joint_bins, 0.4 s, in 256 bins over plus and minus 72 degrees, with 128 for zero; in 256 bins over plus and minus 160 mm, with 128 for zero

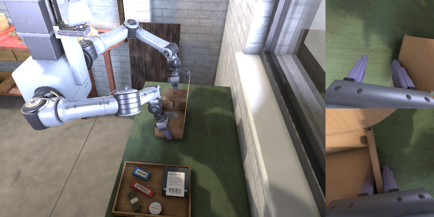R joints 99 -6 -121 85 -67 -11 3, 523 22 22, 39 -13 -91, -6 -99 11, 19. L joints 98 61 -115 90 -56 17 -60, 533 365 51, 13 -32 -94, -4 -95 32, 58. Torso joints 558. Base. Camera 586 -842 1000, -9 74 -67, 99 11 0

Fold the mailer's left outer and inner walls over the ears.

128 128 128 127 128 128 128 43 127 139 134 153 141 104 141 159 128 128 128 128
